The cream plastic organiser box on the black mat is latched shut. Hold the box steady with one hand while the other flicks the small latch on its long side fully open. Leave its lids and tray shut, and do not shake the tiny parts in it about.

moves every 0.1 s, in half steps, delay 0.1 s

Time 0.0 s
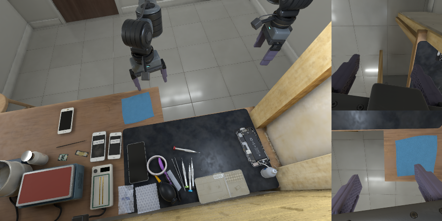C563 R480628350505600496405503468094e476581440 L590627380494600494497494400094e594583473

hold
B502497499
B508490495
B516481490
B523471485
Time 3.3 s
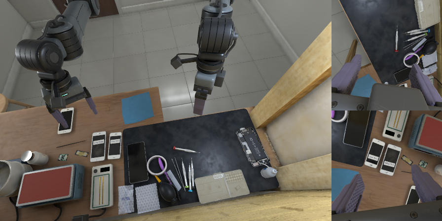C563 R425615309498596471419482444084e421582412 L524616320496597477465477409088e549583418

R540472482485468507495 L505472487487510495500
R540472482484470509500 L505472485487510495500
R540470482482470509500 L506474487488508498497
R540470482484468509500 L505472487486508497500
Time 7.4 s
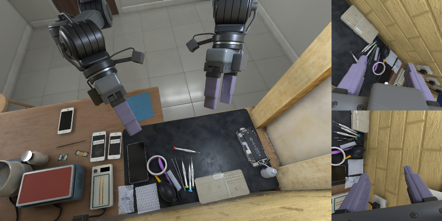C563 R477591289539564434535424446060e433588402 L530593305491571430433444452069e554593422

R500538500e501540503 L500538500e500540500
R500538500e501540503 L500538500e500540500
R500540500e499540502 L500540500e500540500
R500538500e500540500 L500540500e498540499
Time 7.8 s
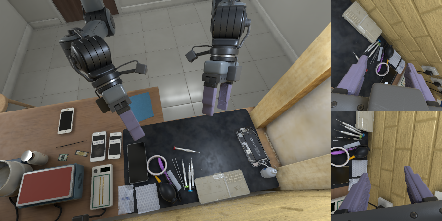C563 R477600289539564434535424446060e432597402 L530602305491571430433443452069e555602422

R498538499e499540502 L500540500e500540500
R500538500e499540502 L500538500e500540500
R500538500e500540500 L500536500e498540499
R500540500e499540502 L500540500e500540500
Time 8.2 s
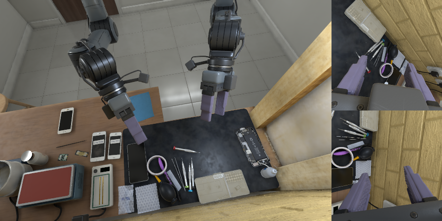C563 R477609289539564434535424446060e432606402 L530611305491571430433443452069e555610422

R501538498e499540502 L500540500e500540500
R500540500e499540502 L500540500e500540500
R500538500e499540502 L498538499e498540499
R500540500e499540502 L500538500e500540500
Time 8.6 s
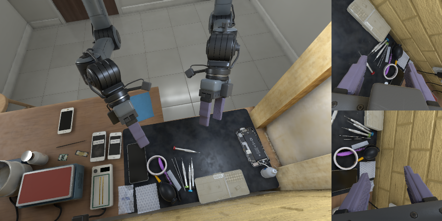C563 R477618289539564434535424446060e432615402 L530620305491571430433444452069e555619422

R500536500e500540500 L500536500e500540500
R500536500e500540500 L500538500e500540500
R500540500e499540502 L500540500e500540500
R500540500e501540503 L500540500e500540500
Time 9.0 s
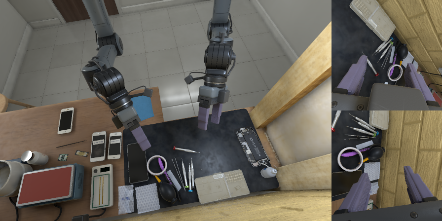C563 R477625289539564434535423446060e432624402 L530628305491571430433443452069e554628422

R500538500e499540502 L500538500e500540500
R500538500e499540502 L500538500e500540500
R500540500e499540502 L500540500e500540500
R500540500e499540502 L500540500e500540500
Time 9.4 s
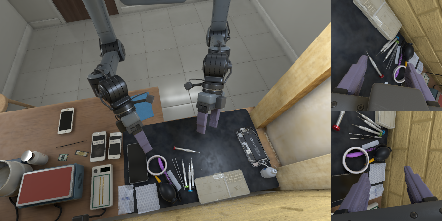C563 R477635289539564434535424446060e432633402 L530638304491571430433443452069e554637422

R500534500e503540499 L500534500e496540499
R500526500e510538497 L500524500e493540496
R501516498e507524498 L500516500e495526496
Re500508500 Le500508500
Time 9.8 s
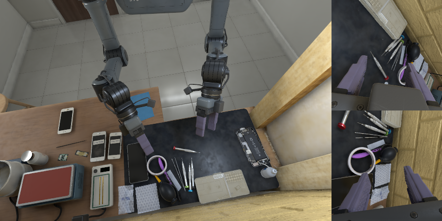C563 R477642289539564434535424446060e433641402 L529645305491571430433443452069e554646422

hold
hold
hold
hold
R516510495501498498497 L503510491506506496500
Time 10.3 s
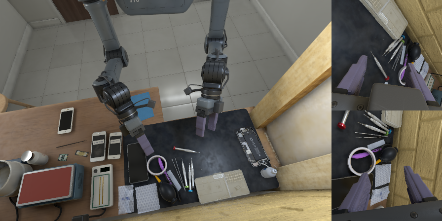C563 R477642289539564434535424446060e434642401 L530645305491571430433443452069e554647422

R536518489504494495492 L506520481512512489494
R549524481507492492500 L508528471518516485500
R561530476510490491488 L514532467520520484489
R567532477510490491500 L515534467523522482500
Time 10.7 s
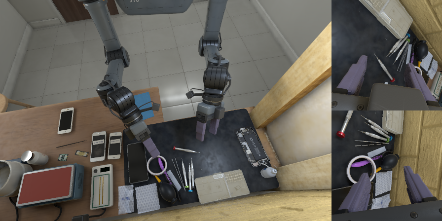C563 R484646287544565438534424445053e436641399 L531649301491577437426452453065e545647416

R565532478510490491495e517482463 L513536468523522482495
R564534480510490491500e514480460 L515534467523522482500
R565532478510490491495e518476460 L514534467523522482496
R567532478510490491500e508472452 L515532467523522482500
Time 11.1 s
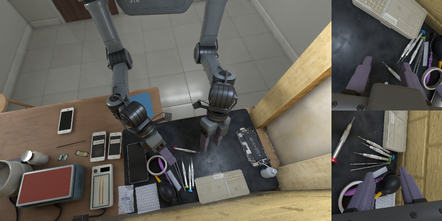C563 R498653281553566447533426442043e441637391 L534657294492588453413471461053e539644402

R564532480510490491496e505468449 L517534468524522481495
R560532478510490491500 L515534467521522482500
R562530479510488491497e517456451 L515532469520520484500
R552526484507490492500e514460454 L513524475518516485500
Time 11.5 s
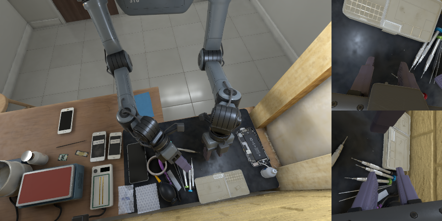C563 R513661276562565456533428439034e444629380 L537664286498595470404490473044e543639388

R534518488506494496500e511468468 L508516482512512489500
R516510497 L503510492506506496500
L500504500503502499497
L499502504500500500497
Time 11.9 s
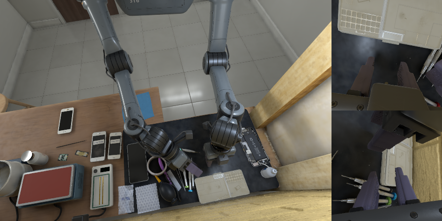C563 R521664273566565462533429438031e447622372 L539668282504598479402500482044e546635380

hold
L501500498500500500500
hold
L500500500
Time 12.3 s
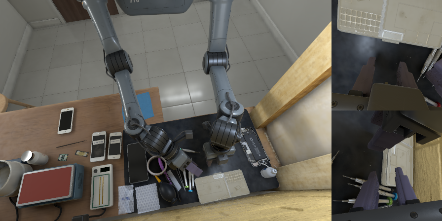C563 R521665274566565462533429438031e447623372 L539668282504598479402500482041e546635380

hold
hold
hold
R513512487501500498500 L501508492508500503500
R524524479 L503518486516502503500
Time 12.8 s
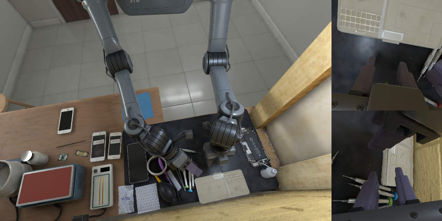C563 R521665274566565462533429438031e447623372 L539668282504598480402500482041e546635380

R527524476 L503520480516502503500
R527522482 L503522484516500503500
R517520493500500500500 L504524489518500502500
R506516500500500500489 L502522488516500501500
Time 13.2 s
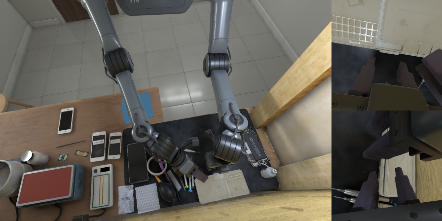C563 R527670269567564462533429437031e450614365 L540673279501600492402500483041e545630372

R499516502 L502514488512500502500
R499516504 L501508490509500503500
R496518505 L503504491506500502500
R495524509 L502502494
